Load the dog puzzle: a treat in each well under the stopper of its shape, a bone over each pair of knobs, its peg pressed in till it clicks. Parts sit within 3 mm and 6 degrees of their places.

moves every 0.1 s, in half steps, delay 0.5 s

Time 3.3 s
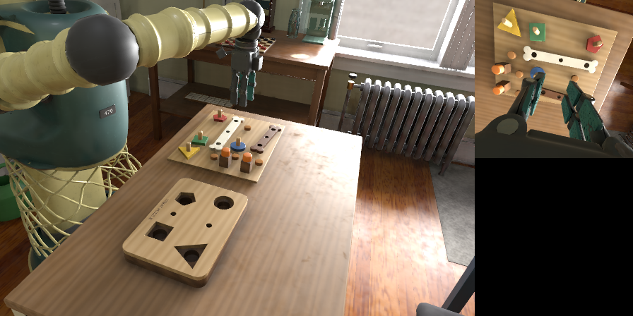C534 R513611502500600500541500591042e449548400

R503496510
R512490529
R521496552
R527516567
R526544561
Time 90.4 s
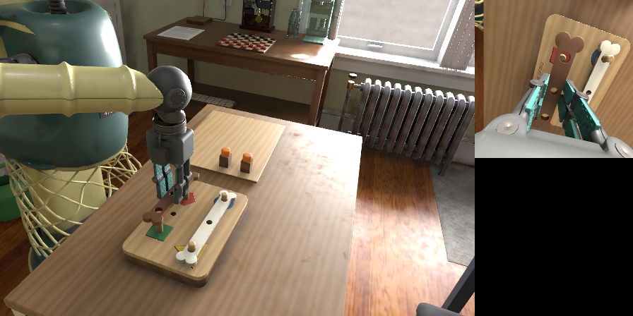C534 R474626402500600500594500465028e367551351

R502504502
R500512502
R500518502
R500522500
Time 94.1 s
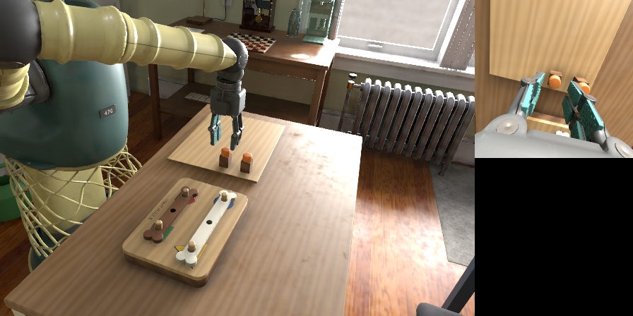C534 R503626464500600500594500465046e422536381

R500536500
R500524500
hold
R500504500
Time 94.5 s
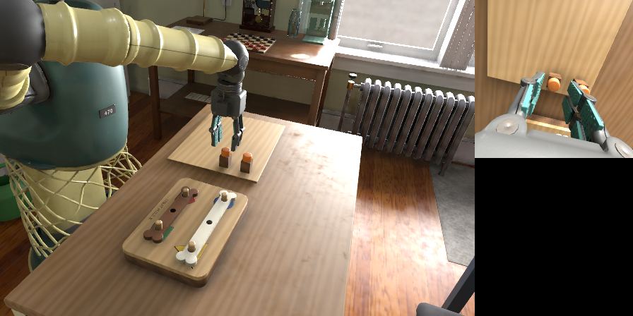C534 R503627464500600500594500465046e423537381

R500500500500500500467
hold
hold
R500500502
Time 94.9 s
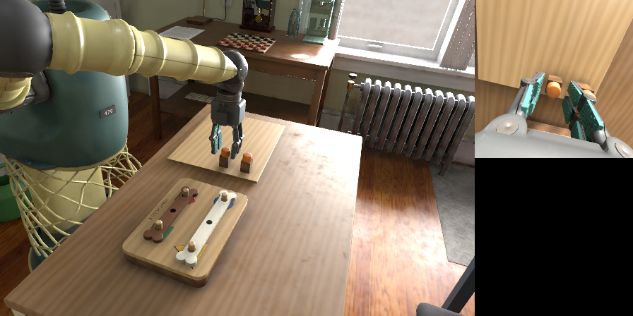C534 R503634464500600500594500465046e424539380

hold
hold
hold
hold
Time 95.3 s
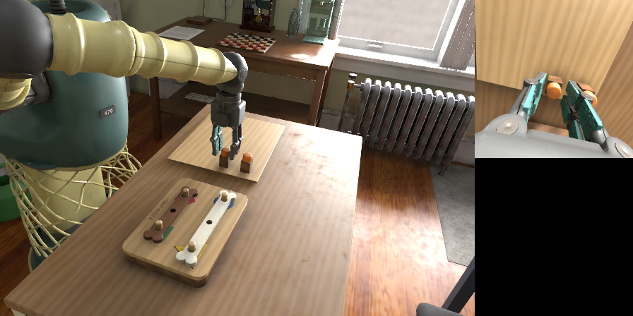C534 R503634464500600500594500465022e424539380

R500480500
R500462500
R498452502
R500448498
R499442480
R495440458
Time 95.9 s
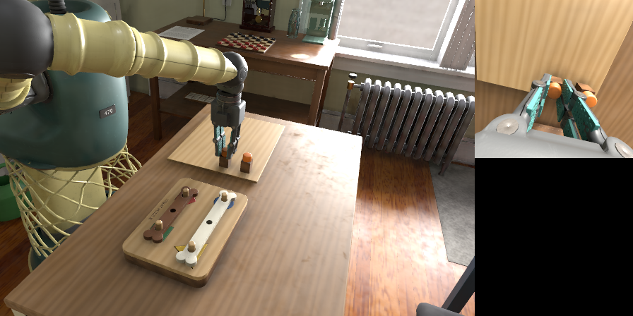C534 R503634464500600500594500465022e424539381

R491456431
R490478406
R491494396
R491498394
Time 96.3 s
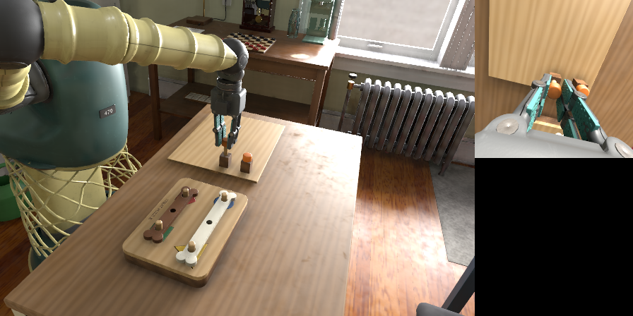C534 R503621462500600500594500465022e419534380

R489500395e444528455
R489500395
R489500393
R489500395
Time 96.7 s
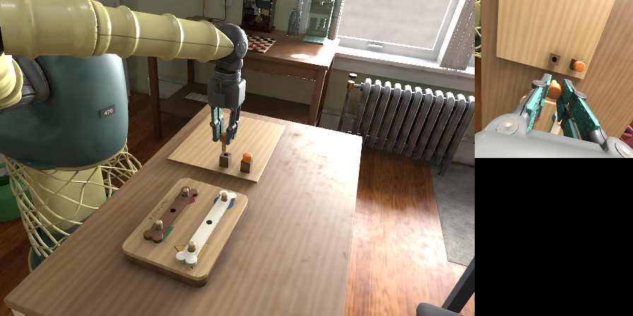C534 R501615443500600501594500465022e407536371

R489506399
R492512404
R494522422
R495532444
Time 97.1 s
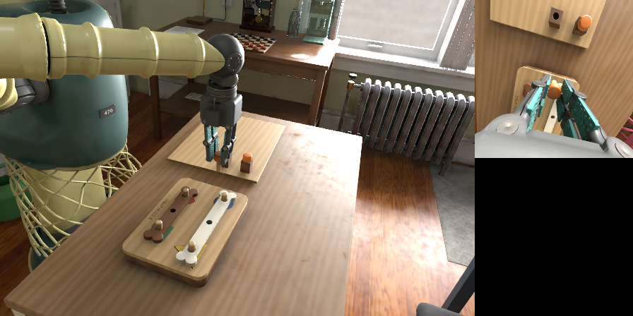C534 R498615419500600501594500465022e394542361

R498532468
R499524488
R500514498
hold
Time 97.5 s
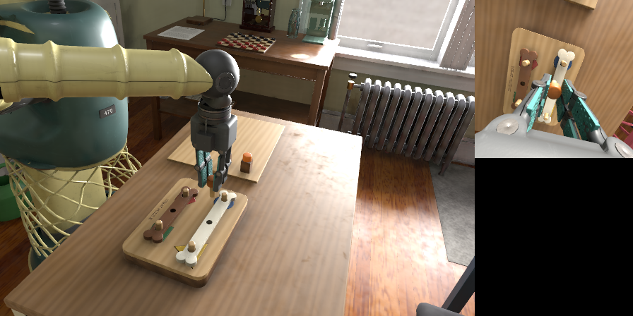C534 R496617400500600501594500465022e384547356

hold
R500498502
hold
hold
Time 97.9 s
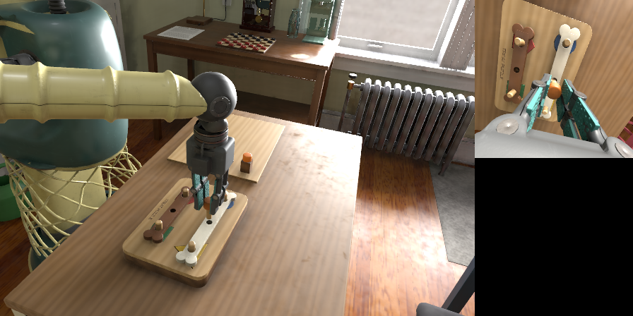C534 R496623394500600500594500465022e383550354

R502508502
R502518502
R502526502498500500500
R500528500
R500530500
R500532500
